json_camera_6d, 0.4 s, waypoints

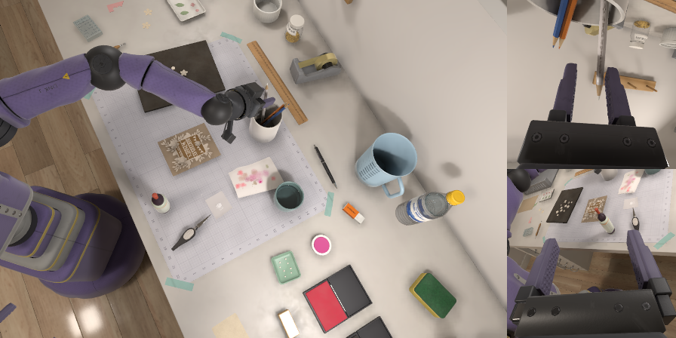R -319 228 475, 54 -64 54, 64 73 23, 68. L 28 -178 824, 58 -32 75, -69 -68 24, 28. Camera 1627, 10 -31 -95
{"right": {"position": [-0.319, 0.228, 0.475], "rotation": [0.543, -0.223, -0.810, 0.640, 0.735, 0.226], "gripper": 0.068}, "left": {"position": [0.028, -0.178, 0.824], "rotation": [-0.436, 0.659, 0.613, -0.688, -0.683, 0.244], "gripper": 0.028}}

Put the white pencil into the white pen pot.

{"right": {"position": [-0.319, 0.228, 0.475], "rotation": [0.542, -0.223, -0.810, 0.640, 0.734, 0.225], "gripper": 0.068}, "left": {"position": [0.024, -0.177, 0.816], "rotation": [-0.434, 0.658, 0.616, -0.688, -0.683, 0.245], "gripper": 0.030}}
